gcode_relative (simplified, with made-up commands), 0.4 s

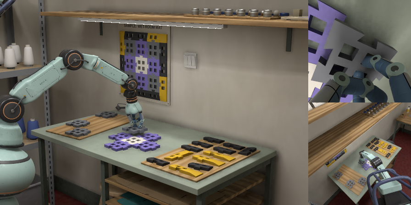R 609 -180 46, 17 -2 -99, 98 -10 17, 20, tips 0 28 102, 13 4 147, -11 4 147. Base. Camera -1074 -1887 749, 71 66 -23, 68 -73 0

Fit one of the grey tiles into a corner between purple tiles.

G91 G1 X10.0 Y4.2 Z-6.2 A0.2 B-1.1 C0.0 S5.3
